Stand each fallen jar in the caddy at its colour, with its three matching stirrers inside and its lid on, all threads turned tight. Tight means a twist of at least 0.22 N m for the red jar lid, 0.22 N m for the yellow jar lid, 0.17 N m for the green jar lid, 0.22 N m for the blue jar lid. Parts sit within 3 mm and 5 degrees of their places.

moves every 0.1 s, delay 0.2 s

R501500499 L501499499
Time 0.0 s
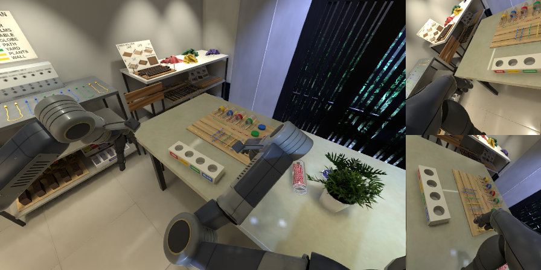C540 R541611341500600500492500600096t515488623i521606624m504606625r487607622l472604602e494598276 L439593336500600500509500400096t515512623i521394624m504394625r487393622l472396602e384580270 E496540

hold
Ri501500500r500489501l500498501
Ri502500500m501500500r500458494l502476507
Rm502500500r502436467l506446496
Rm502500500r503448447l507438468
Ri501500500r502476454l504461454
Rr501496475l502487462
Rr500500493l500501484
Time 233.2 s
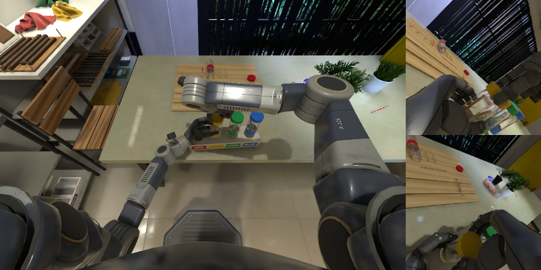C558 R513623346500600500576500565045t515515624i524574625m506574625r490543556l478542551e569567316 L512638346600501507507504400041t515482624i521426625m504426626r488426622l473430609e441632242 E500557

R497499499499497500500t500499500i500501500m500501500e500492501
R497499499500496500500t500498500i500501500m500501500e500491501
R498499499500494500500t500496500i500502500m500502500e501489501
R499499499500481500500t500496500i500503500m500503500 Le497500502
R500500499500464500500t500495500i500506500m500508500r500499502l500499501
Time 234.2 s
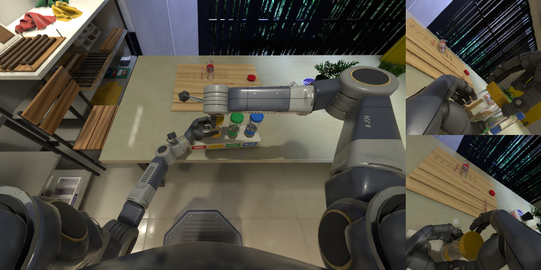C558 R512623346500600500510500599060t515509624i524584625m506585626r490541560l479540555e589559309 L512638346600501507507504400041t515482624i521426625m504426626r488426622l473431609e440632243 E500557

R500499499500458501500e527492479
R501499500500461501500r500500502
R501500501500465501500l500500502 Ll500500499
R500499501500468501500
R500499501500468501500r500501501
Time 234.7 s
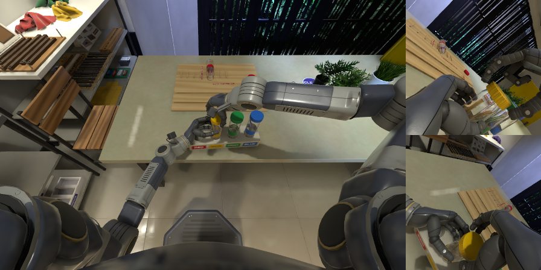C558 R512622346501600499435501576060t515509624i524584625m506584626r490539564l478540557e602555300 L512637346600501507507504400041t515482624i521426625m504426626r487426622l473431610e440632243 E500557

R500499500500467500500r500501501
R499500500501466500500l501499501e494538502 Ll500502500
R499500499500462500500
R500500499500458500500
R499499499500468501500 Ll501500500
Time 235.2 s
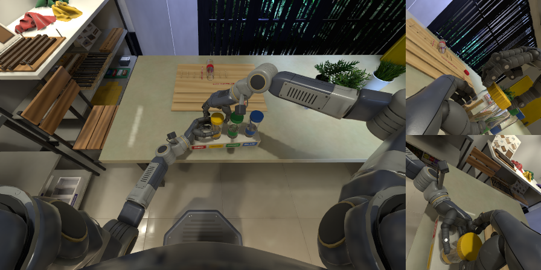C558 R512622346500600500403500524060t515509624i524584625m506584626r490540566l479539559e601569300 L512638346600501507507504400041t515482624i521426625m504426626r487426622l473431609e440632243 E500557

R499500499500486500500
hold
hold
hold
R500500500500501500500t500502500i500498500m500498500
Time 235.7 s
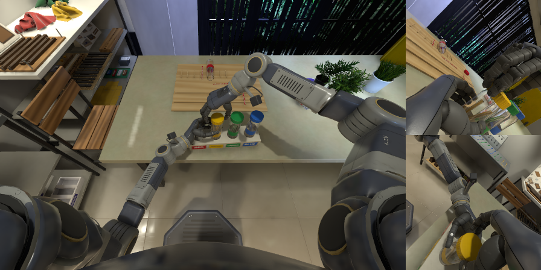C558 R512622346500600500401500487060t515509624i524584625m506584626r490540566l479539560e596572303 L513638346600501507507504400041t515482624i521426625m504426626r487426622l473431609e440632243 E500557

R500500500500502500500t500505500i500495500m500495500
R500499499500504500500i500495500m500495500
R500499499500505500500t499505500i500495500m500495500
R500500499501506500500t500499500i500495500m500494500
R499500499501510500500i500495500m500494500
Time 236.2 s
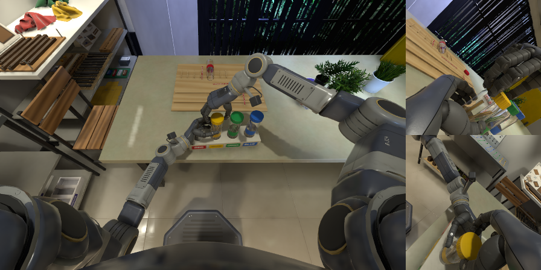C558 R512622346500600499400500491053t515512624i524580625m506580626r490540566l479539560e597572302 L512638346600501507507504400041t515482624i521426625m504426626r487426622l474431609e440632243 E500557

R499500499500523500500i500495500m500494500
R500500499500536500500i500495500m500494500e515485490 Ll499501500
R500499499500539500500i500495500m500499500
R500499499500537500500i500498500m500500499
R500500499500536500500t501513499i499496499m500493497r500500499l500500499e503489499
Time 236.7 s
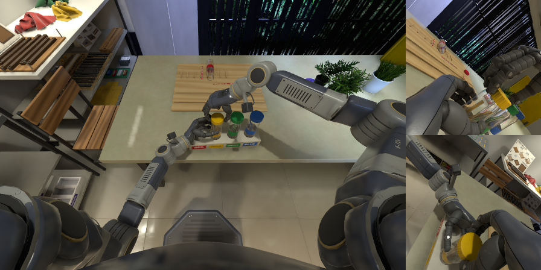C558 R512623346500600500406500533048t515510624i524573625m506573626r490540566l479539560e603567298 L513638346600501507507504400041t515482624i521426626m504426626r487426622l473431609e440632243 E500557

R500500499500536500500t502528495i498489497m500485495r500500497l500500497
R500500500500536500500t503540490i498482495m499479493l501500497
R500500500500539500500i498482495r500500497
R500500499500544500500t503538489i498480494m499477492r500500497l501501497
R500500499500546499500m499476492e467505524
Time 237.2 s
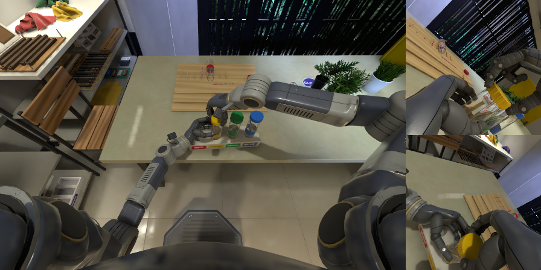C558 R512623346500600499447500585043t515514624i524571625m506574625r490540563l479539557e600565301 L513638346600501507507504400041t515482624i521426626m504426626r487426622l473431609e440632243 E500557

R499500499500547499500t504538489r500500497
R499500499500542499500r500500497l500500498
R499500498500533499500e467505516
R500500497499527500500m500476491r500501497l500500498
R500500497499526500500
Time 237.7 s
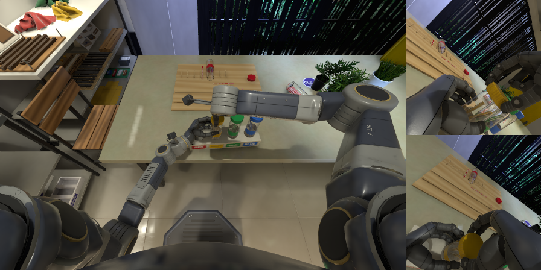C558 R513623347500600500520500598043t515515624i525571625m505574626r490540560l479540554e586568310 L513637346600501507507504400041t515482624i521427625m504426626r487426621l473431609e440632243 E500557

R499500498499521500500e478503507
R498500498499514500500r499501499l500501499e484495506
R499500497499510500500
R500499497499509500500e489493504
R499500497498509500500t509538489r500502499l500501499
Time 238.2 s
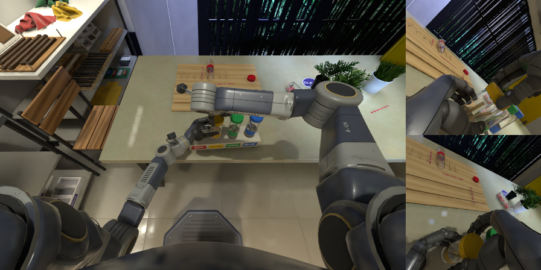C558 R513623347500600501559499581043t511515624i525570625m507575626r490541557l479540552e574569315 L513637346600500506506504400041t515482624i521427625m504426626r488426622l473431609e440632243 E500557

R499500497498509500500e491494503
R499500497499510500500e492493503
R499500498499510500500t511538488e492494503
R499500497498509501500e491493503
R499500497499509501500
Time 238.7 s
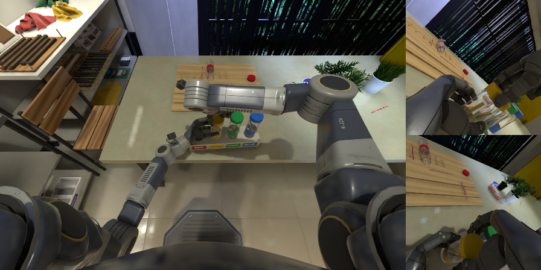C558 R513623347501600501570499571043t511515624i525570625m507575626r490543556l478542551e570566316 L513638346600500506506504400041t515483624i521427625m504426626r488426622l473431609e440632243 E500557

R499500497499510501500e492496502
R499500497498510501500t512538489i496481494m498474490e492494502 Lt500462487l501500500
R498499497498507500500
hold
R498500498499502501500
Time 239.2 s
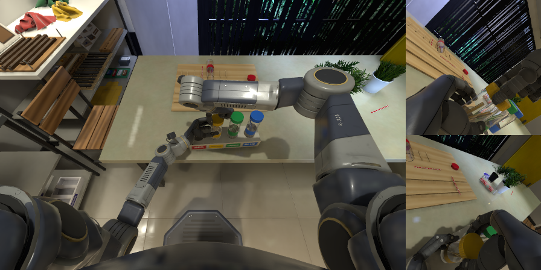C558 R513623347500600501581499559043t512515624i526570625m507575626r490543556l478542551e566563317 L513638346600501506506504400041t515483624i521427625m504426626r488426622l473431609e440632243 E500557

Rt512539488m499475490
hold
R499499497498504501500e497495501
R499499497499509501500e492489502
R499500498499512501500t513539488i495481494e491488502
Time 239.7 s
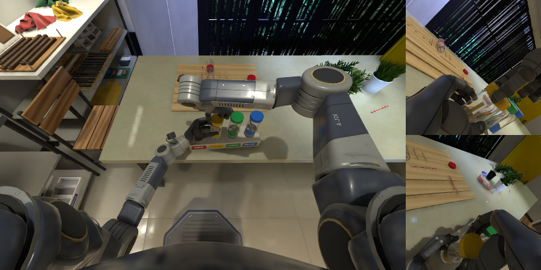C558 R513623347501600501582499557043t513515624i526570625m507575626r490543556l478542551e565562317 L513638346600500506506504400041t515483624i521427625m504426626r488426622l474430609e440633243 E500557

R498500497498513501500e489489503
R498500497498510501500
hold
R499500496
R499500496499502501500
